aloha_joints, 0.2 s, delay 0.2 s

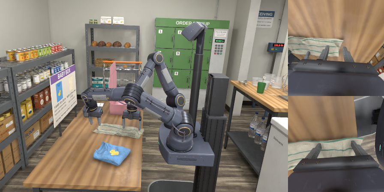R joints -34 35 -3 114 -22 44 -31, 366 -32 17, 0 0 -100, -98 17 0, 100. L joints 1 55 28 61 -23 73 -75, 590 51 76, -6 -33 -94, 98 -18 0, 45. Torso joints 417. Base. Camera 251 1308 666, 3 -95 -30, -100 -4 4
[0.026, 0.953, 0.484, 1.066, -0.401, 1.271, -1.317, 0.41, -0.585, 0.606, -0.051, 1.989, -0.392, 0.769, -0.541, 0.91, 0.417, 0.000, 0.000, 0.000]

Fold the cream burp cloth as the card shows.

[0.026, 0.953, 0.484, 1.066, -0.401, 1.271, -1.317, 0.41, -0.583, 0.557, -0.034, 1.951, -0.372, 0.856, -0.566, 0.91, 0.417, 0.000, 0.000, 0.000]
